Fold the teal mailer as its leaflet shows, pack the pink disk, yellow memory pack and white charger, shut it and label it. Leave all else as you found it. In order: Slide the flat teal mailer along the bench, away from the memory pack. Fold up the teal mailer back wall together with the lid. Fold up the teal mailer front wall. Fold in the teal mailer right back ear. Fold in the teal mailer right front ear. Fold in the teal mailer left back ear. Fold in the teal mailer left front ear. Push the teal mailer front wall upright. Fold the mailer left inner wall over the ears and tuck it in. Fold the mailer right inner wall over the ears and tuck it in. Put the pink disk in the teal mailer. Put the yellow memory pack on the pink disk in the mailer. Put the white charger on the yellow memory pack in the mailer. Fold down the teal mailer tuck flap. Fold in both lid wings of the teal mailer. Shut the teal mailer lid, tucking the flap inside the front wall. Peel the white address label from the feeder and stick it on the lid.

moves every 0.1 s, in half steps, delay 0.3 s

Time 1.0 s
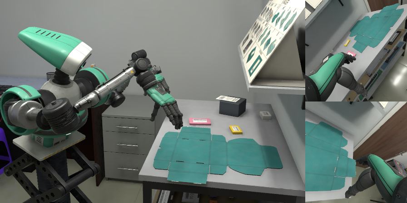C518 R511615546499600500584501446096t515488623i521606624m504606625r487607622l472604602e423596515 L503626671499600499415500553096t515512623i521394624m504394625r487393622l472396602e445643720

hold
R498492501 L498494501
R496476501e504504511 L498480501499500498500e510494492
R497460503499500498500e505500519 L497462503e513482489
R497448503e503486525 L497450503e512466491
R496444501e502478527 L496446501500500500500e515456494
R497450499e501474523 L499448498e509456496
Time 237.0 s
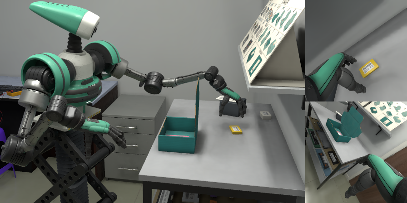C518 R459625509519598508590479538096t515488623i521601626m504606625r488607622l472604603e377635530 L597643633499600500400499505088t515505625i520403627m504401626r488401621l473405607e503613681

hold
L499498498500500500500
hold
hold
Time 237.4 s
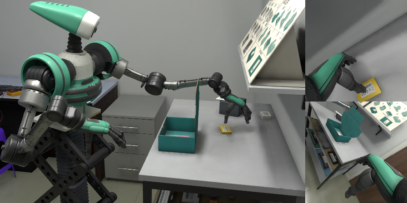C518 R459625509519598508590479538096t515488623i521601626m504606625r488607622l472604603e377635530 L599646629500600500400500501088t515505625i520403627m504401626r488401621l473405607e503612676

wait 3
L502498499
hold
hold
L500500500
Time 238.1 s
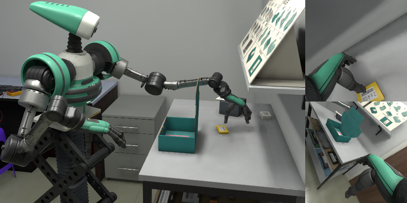C518 R459625509519598508590479538096t515488623i521601626m504606625r488607622l472604603e377635530 L599646629500600500400500501088t515505625i520403627m504401626r488401621l473405607e503611675

hold
L494498500500512500500t500507499i501492498m500493500r500494500l499491496
L486496501502534499500t500508499m500492500
L480496504502550499500r500494500l499492496
L480494504500556500500r500496500
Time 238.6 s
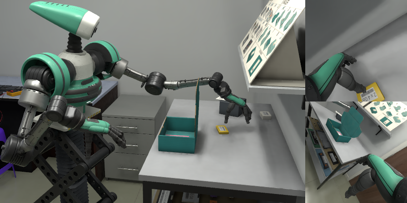C518 R459625509519598508590479538096t515488623i521601626m504606625r488607622l472604603e377635530 L598646629500600500400500504090t515506624i521401626m504400626r488400621l473404606e503612676

L479494502500556500500
L479494502500554500500i500498499
L477494502500554500500
L480494504500556500500
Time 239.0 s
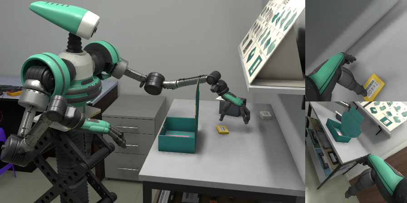C518 R459624509519598508590479538096t515488623i521601626m504606625r488607622l472604603e377635530 L594645629500600501409500542096t515512623i521396625m504394626r487393621l472396602e502613683

L480496504500556500500
L480494504500554500500
L480494504500554500500
L480494504502556499500
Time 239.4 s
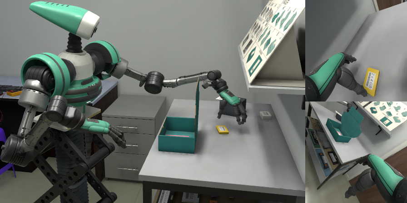C518 R459625509519598508590479538096t515488623i521601626m504606625r488607622l472604603e377635530 L590644629500600500434500575096t515512623i521398626m504394626r487393621l472396602e502612686

L479494502502556499500
L479496502501556502500
L484506502501548502500
L488520503502536499500
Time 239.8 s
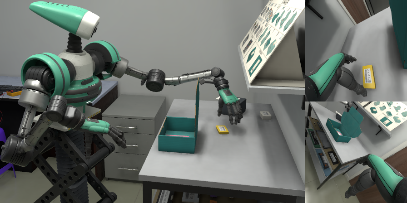C518 R459625509519598508590479538096t515488623i521601626m504606625r488607622l472604603e377635530 L585642630501600500470500596096t515512623i521398626m504394626r487393621l472396602e504608684

L492524501502522499500
hold
hold
hold
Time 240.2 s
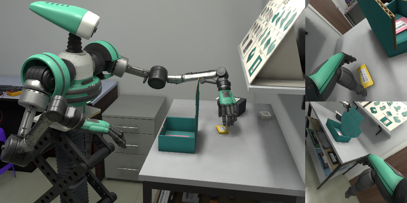C518 R459625509519598508590479538096t515488623i521601626m504606625r488607622l472604603e377635530 L582646630500600500498500600096t515512623i521398626m504394626r487393621l472396602e506604679

L499524503
L499546503
L501548502
L502532499
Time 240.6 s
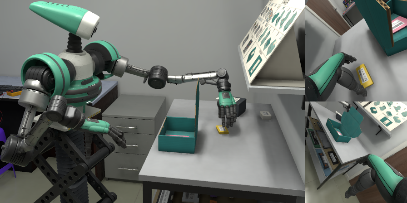C518 R459625509519598508590479538096t515488623i521601626m504606625r488607622l472604603e377635530 L582646630500600500499500600096t515512623i521398626m504393626r487393621l472396602e506604679

L500516500
hold
hold
L500500500t500497501i499500500m500503500r500503500l500502501
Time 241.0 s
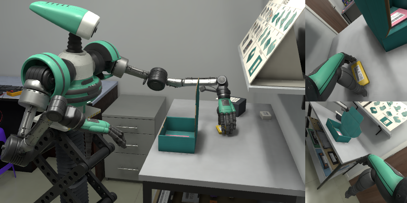C518 R459625509519598508590479538096t515488623i521601626m504606625r488607622l472604603e377635530 L582655630500600500499500600096t515512623i521398626m504393626r487393621l472396602e506606677

Lt500492502i500506500m500509500r500509500l500506503
Lt500489502i500509500m500512500r500513500l500508504
Lt500488501i500509500m500511500r500512500
Lt500490500i500507500m500511500r500505500l501505502
Lt500500501i500499500m500499500r500503500l501504502
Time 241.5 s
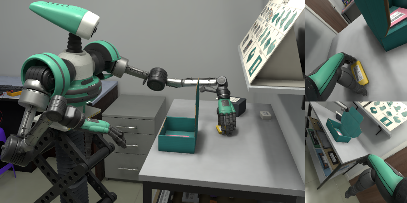C518 R459625509519598508590479538096t515488623i521601626m504606625r488607622l472604603e377635530 L582655630500600500499500600092t515508624i521403626m504399626r488399621l472400604e505606677

Lt500493502i500503501m500499500
Lt500485502i500506501m501500500
Lt500483501i500508501m500503500
Lt500486501i500509501m500504500r500504500
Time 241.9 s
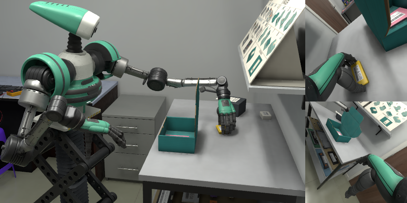C518 R459625509519598508590479538096t515488623i521601626m504606625r488607622l472604603e377635530 L582655630500600500499500600081t515503625i521407626m504407626r488407621l472405607e505606677

Lm500505500
Li499510501
Lr500501500
L498498501r501499500
L498484501
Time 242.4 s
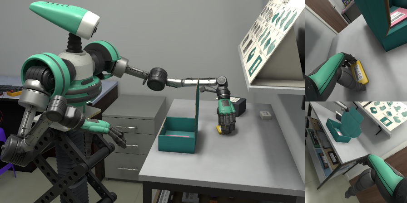C518 R459625509519598508590479538096t515488623i521601626m504606625r488607622l472604603e377635530 L582655630500600500499500600080t515500626i521406626m504405626r487410621l473407608e505606677

L499466503
L497444514t501487501r500501500
L490432534500502500500
L481436566500504500500
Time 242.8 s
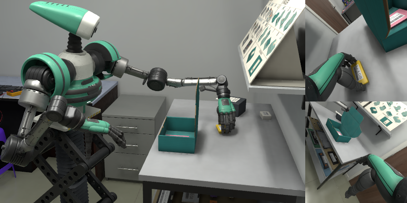C518 R459625509519598508590479538096t515488623i521601626m504606625r488607622l472604603e377635530 L582652631500600500499500600079t515500626i521406626m504405626r487409621l473407608e506606678

L470450593500504500500
L455460599501506502500e474514592
L440464588501506502500
L421468568499506503500
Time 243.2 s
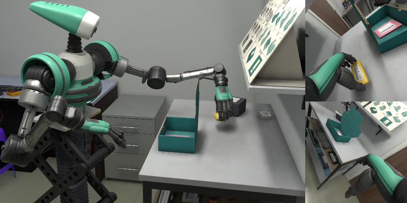C518 R459625509519598508590479538096t515488623i521601626m504606625r488607622l472604603e377635530 L579640640501600500500500600080t515500626i521406626m504405626r487410621l473407608e505606686

L402474547499506503500
L388478533501506502500
L383480520501506502500
L394486499499506503500
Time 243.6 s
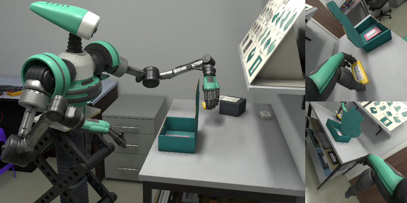C518 R459625509519598508590479538096t515488623i521601626m504606625r488607622l472604603e378635530 L562632659501600500505500600080t515500626i521406626m504405626r487410621l473407608e494612711

L412494472500506504500
L435500438
L455506408499504503500
L469508394498506501500
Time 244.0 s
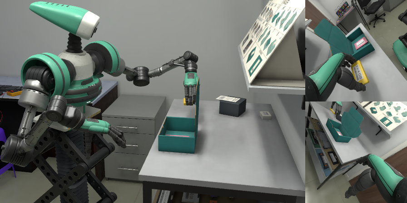C518 R459624509519598508590479538096t515488623i521601626m504606625r488607622l472604603e378635530 L540629659501600500509500600080t515500626i521406626m504405626r487410621l473407608e482614724

L476508391498506501500
L480506394498504501500
L481504398498504501500
L482502400497506499500
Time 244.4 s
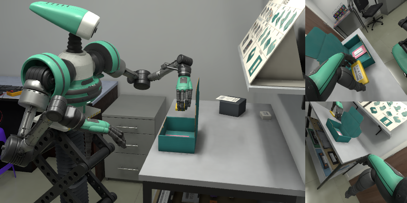C518 R459625509519598508590479538096t515488623i521601626m504606625r488607622l472604603e378635530 L533630637500600501513499599080t515500626i521406626m504405626r487410621l473407608e487618714

L483502401497506499500
L485504401498504501500
L485502407500504500500
L491500443t500487501m499505500r501500500
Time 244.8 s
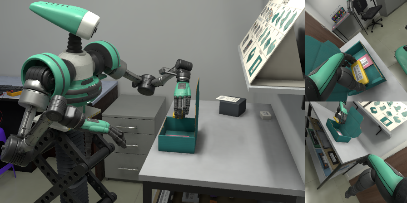C518 R459625509519598508590479538096t515488623i521601626m504606625r488607622l472604603e378635530 L529631615500600500517500599080t515500626i521406626m504405626r487410621l473407608e494621699

L495500483
L498500501497500499500
hold
L501504502
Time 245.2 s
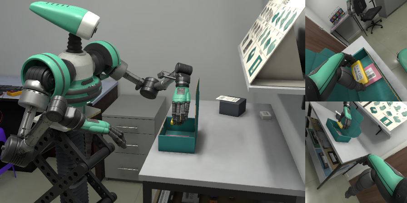C518 R459625509519598508590479538096t515488623i521601626m504606625r488607622l472604603e378635530 L527632602500600501519499598079t515500626i521406626m504405626r487410621l473407608e497621689

L502526499
L501548497
L500562500
L501564502
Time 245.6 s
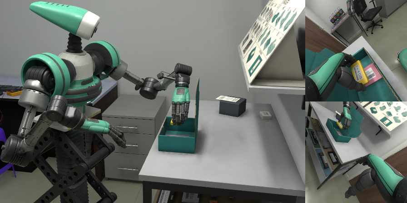C518 R459625509519598508590479538096t515488623i521601626m504606625r488607622l472604603e378635530 L527634602500600500519500598079t515500626i521406626m503406626r487410621l473407608e496622689

L500556500
L498544501
L498530501
L500520500
